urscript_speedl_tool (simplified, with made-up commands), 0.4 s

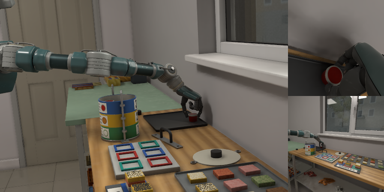R 191 397 1597, 1 100 3, 99 0 -15, 23, tips 15 20 124, 15 72 125, 6 43 69, -10 40 61, -21 40 56. Base. Camera 1272, -1 18 98, 100 7 0

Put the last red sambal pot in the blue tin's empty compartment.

speedl(in_tool([-0.004, -0.011, -0.088, 0.00, 0.00, 0.02]), a=5)
rq_move(235)
set_thumb([0.000, 0.000, 0.000])
set_index([0.000, 0.000, 0.000])
set_middle([0.000, 0.000, 0.000])
set_ring([0.000, 0.000, 0.000])
set_little([0.000, 0.000, 0.000])
set_base([0.000, 0.000, 0.000])
